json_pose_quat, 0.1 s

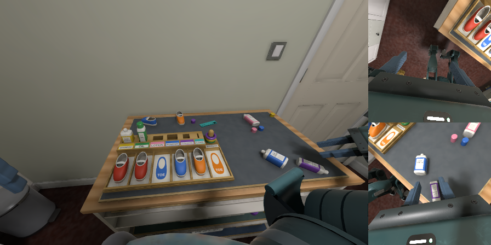R 168 -617 126, 59 33 -73, 52 -85 4, 46. L 329 237 252, 0 0 -100, 0 -100 0, 110. Base. Camera 109 -37 461, 73 -35 -59, -43 -90 0
{"right": {"position": [0.168, -0.617, 0.126], "rotation": [0.081, -0.895, -0.257, -0.356], "gripper": 0.046}, "left": {"position": [0.329, 0.237, 0.252], "rotation": [0.001, 1.000, 0.000, 0.000], "gripper": 0.110}, "base": [0.000, 0.000, 0.000]}

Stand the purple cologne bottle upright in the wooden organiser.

{"right": {"position": [0.149, -0.634, 0.091], "rotation": [0.092, -0.893, -0.237, -0.370]}}
